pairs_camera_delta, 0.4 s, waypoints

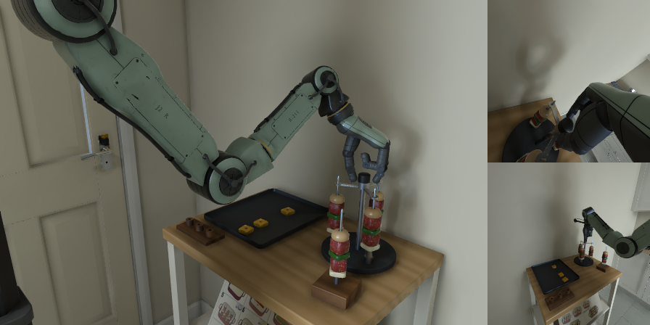R 306 34 1012, 1 95 32, 98 6 -21, 21, tips 20 28 149, 20 84 150, 8 53 87, -13 49 79. Base. Camera 584, -1 -95 -32

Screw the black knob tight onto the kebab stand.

position x=+1 y=-2 z=+2 rotation rx=-0.3 ry=-13.2 rz=-4.6 grip=-1 thumb thumb_x=+0 thumb_y=+0 thumb_z=+0 index index_x=+1 index_y=-1 index_z=-1 middle middle_x=-1 middle_y=-1 middle_z=+2 ring ring_x=+0 ring_y=+0 ring_z=-1 | base forward=+0 left=+0 turn_left=+0.0
